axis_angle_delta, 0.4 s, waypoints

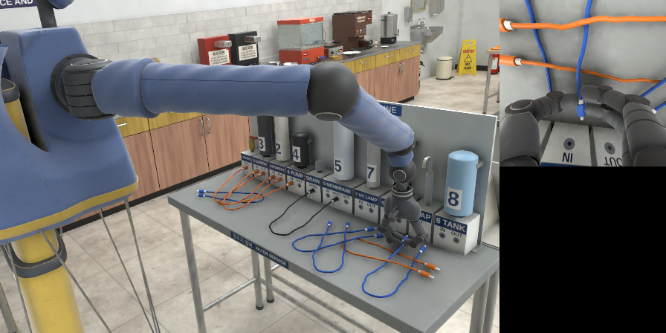R 826 -595 20, 10 3 -99, -19 98 1, 4, tips 0 -17 158, 15 6 160, -15 14 159. Camera -224 -1323 788, 52 77 -36, 81 -59 -8

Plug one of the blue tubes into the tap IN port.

position: 1.7 -0.6 3.0; rotation: 0.08 -0.42 -0.91 9.9; gripper: 0.0; thumb: 0.0 0.3 -0.1; index: 0.0 -0.5 -0.2; middle: 0.0 -0.3 -0.1
